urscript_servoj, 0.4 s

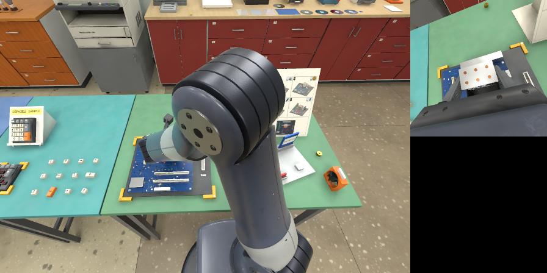R joints -51 32 106 -70 32 108, 443 293 114, 66 2 -75, 2 -100 -1, 70. Torso joints 510. Base. Head 0 52. Camera 16 155 688, 62 0 -79, 0 -100 0
servoj([-0.8864, 0.5535, 1.8479, -1.2219, 0.5621, 1.8851])
rq_move(93)
set_torso([0.510])
set_base([0.000, 0.000, 0.0000])
set_head([-0.0021, 0.9072])

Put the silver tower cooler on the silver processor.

servoj([-0.8867, 0.5617, 1.8493, -1.2377, 0.5597, 1.9037])
rq_move(116)
set_base([0.000, 0.000, -0.0003])
